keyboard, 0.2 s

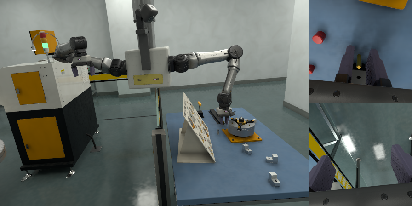R -429 165 1210, 0 100 0, -99 0 14, 94. L 435 601 1337, 0 100 0, -100 0 1, 23. Base. Camera 628, -3 30 95, 100 9 0

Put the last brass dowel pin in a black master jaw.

L> x21
